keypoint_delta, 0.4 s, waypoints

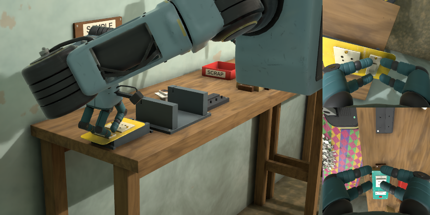R 263 291 1483, 0 100 0, -79 0 62, 14, tips 19 -15 109, 19 15 109, -19 15 109, -19 -15 110. L -132 405 1050, -7 99 10, -40 7 -92, 12, tips 19 14 109, 19 -14 109, -19 -14 109, -19 14 109. Base. Camera 434, 0 31 95, 100 0 0

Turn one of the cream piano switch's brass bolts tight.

R500500500496500503503500498t500500500i500500500m500500500r500500500 L500503499501501494498500505t500499500i500500500m500501500r500500500 B500500500
